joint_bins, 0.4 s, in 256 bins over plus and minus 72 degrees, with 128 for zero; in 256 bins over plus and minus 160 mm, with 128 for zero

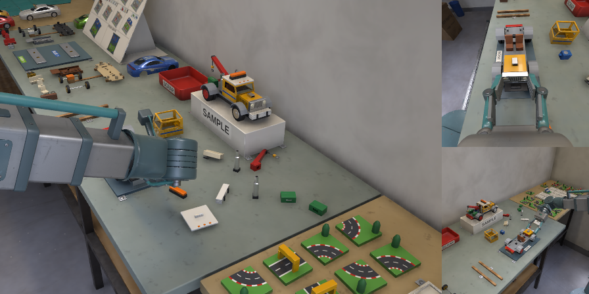R joints 75 67 58 55 59 -79 -110, 374 -454 56, 81 25 -54, 29 -96 0, 47. Torso joints 708. Base. Camera -474 -401 620, 82 -23 -53, -26 -96 1

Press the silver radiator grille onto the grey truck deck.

128 127 129 129 128 129 127 100 128 128 128 128
